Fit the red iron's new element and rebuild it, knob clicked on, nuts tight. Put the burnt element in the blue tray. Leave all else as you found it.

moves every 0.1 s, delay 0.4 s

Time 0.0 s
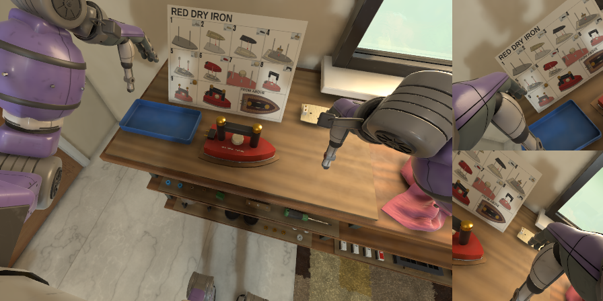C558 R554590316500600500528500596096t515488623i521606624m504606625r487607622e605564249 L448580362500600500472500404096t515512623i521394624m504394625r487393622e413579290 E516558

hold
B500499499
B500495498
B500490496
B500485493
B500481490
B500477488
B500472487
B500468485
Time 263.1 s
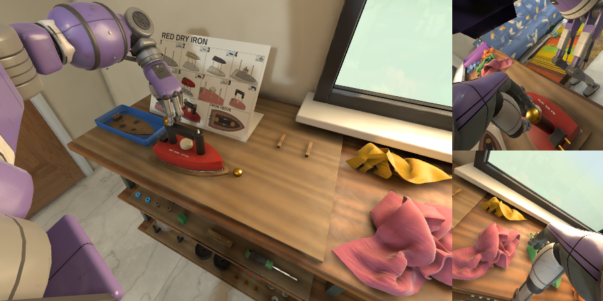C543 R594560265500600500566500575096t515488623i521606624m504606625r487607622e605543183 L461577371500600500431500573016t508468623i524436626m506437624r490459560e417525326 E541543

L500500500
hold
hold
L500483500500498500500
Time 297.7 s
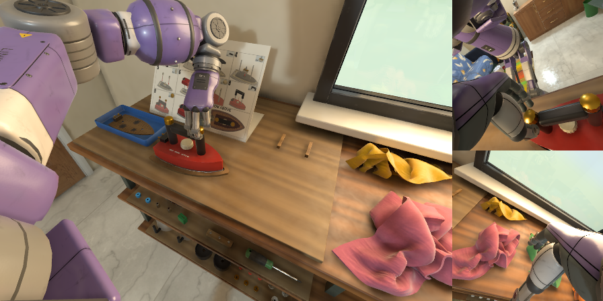C543 R594560265500600500566500575096t515488623i521606624m504606625r487607622e606542183 L482578359500600500508500600033t515477625i524429626m506430626r490460565e438521335 E541543

L500500500500441499500
L499500500500441499500
L500499500500441499500
L500499500501443499500
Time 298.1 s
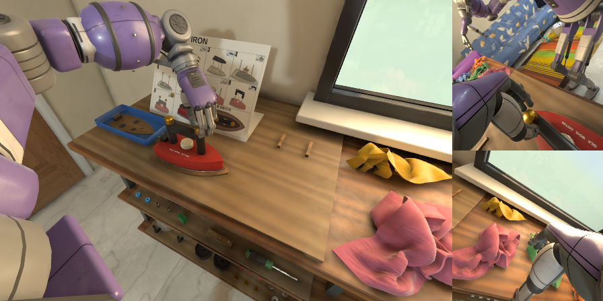C543 R594559265500600500566500575096t515488623i521606624m504606625r487607622e606542183 L482577359499600500433499574033t515477625i524429626m506430626r490460566e421524329 E541543

L501500500501447499500
Re500500499 L501500500501448499500e485511482
L500499499501449499500
L501498500501449499500
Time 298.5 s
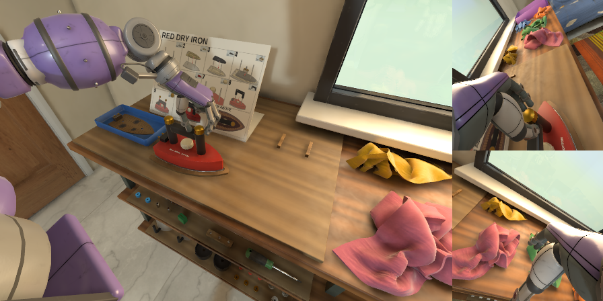C543 R594559265500600500566500575096t515488623i521606624m504606625r487607622e606542183 L482577359499600499400499501033t515477625i524429626m506430626r490460566e404530317 E541543

L500501500500449500500
L501500500500447500500
L501500500500444500500
L501500500500443500500
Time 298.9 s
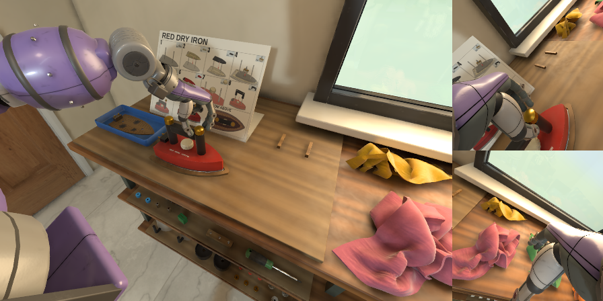C543 R594559265500600500566500575096t515488623i521606624m504606625r487607622e606542183 L482577359500600500426500433033t515477625i524429626m506430626r490460566e397534310 E541543

Re500501500 L500500500500442501500e547478536
L500500500500442501500t500497500i500503500m500503500
L500499501500442502500t500494500i500506500m500506500
L500500499499443502500e548487523
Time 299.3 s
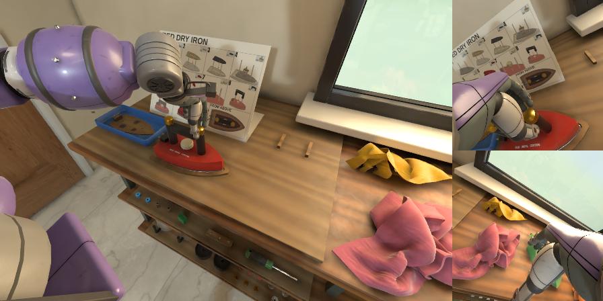C543 R594559265500600500566500575096t515488623i521606624m504606625r487607622e606542183 L482578359501600499493499400033t515477625i524429626m506430626r490460566e403530316 E541543

L500500499499463502500t500495500i500506500m500506500
L500500499500485501500t499500500i500506500m500506500
Lt500501500i500506500m500506500
Lm500501500
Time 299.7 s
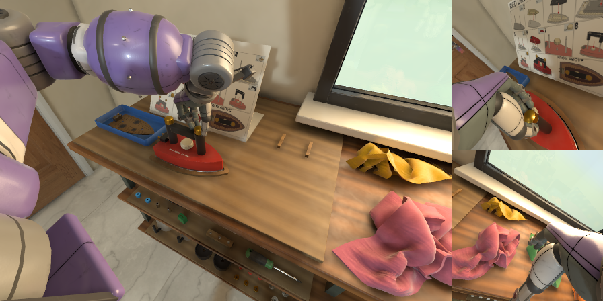C543 R594559265500600500566500575096t515488623i521606624m504606625r487607622e606542184 L482577359501600500568499427025t515474625i524433626m506433626r490460566e422522329 E541543

L500500500499502501500t501492498i499503499m500503498
L501500499499504500500t501484496i498505498m499505497r500500498
L501500500500522500500t501482495i498506497m499507496r500500497
L500500500500543500500t500487497m500506498
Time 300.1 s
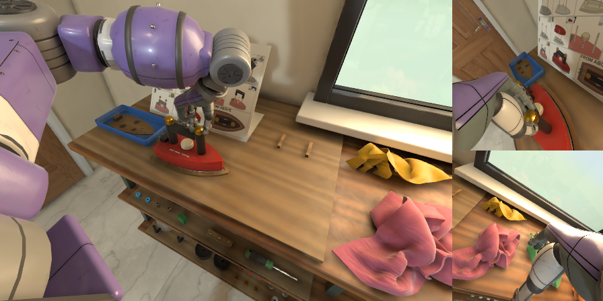C543 R594559265500600500566500575096t515488623i521606624m504606625r487607622e606542183 L482577359500600501583500444020t515473625i524439626m507438626r490460566e430521332 E541543

L499500500500556500500r500500497
L500500500500557500500t501486496i499508497m500507497r500500497
L500500500500558499500t500484495i499509497
L500500499500559499500t501483495m499508496r500500497
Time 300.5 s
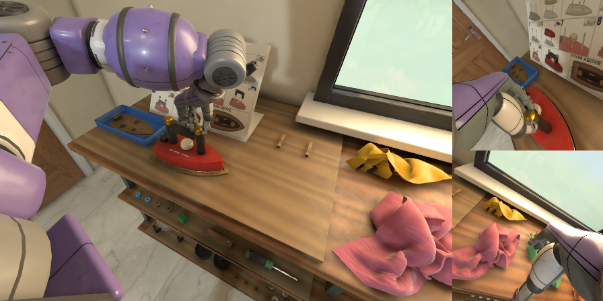C543 R594560265500600500566500575096t515488623i521606624m504606625r487607622e605542183 L482578359500600500569500428017t515470624i524438626m506439625r490460563e428521332 E541543

L500500499500557499500
L500500500500555499500r500499497e474514472
L500500500500554499500
L500500500500551499500
